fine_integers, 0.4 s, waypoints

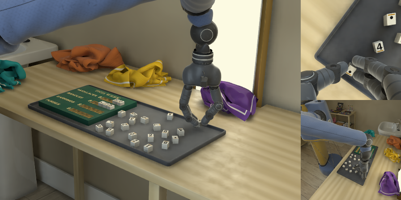R 595 -706 43, 0 -1 -100, -20 98 -1, 7, tips 0 -17 176, 15 12 177, -15 15 178. Base. Camera -769 -947 629, 90 26 -36, 29 -96 2
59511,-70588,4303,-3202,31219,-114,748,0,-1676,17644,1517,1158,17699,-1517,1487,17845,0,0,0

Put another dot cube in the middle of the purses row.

59204,-66043,6505,-8793,30188,-75,0,0,-1425,17567,1517,1135,17701,-1517,1089,17670,3,2,0
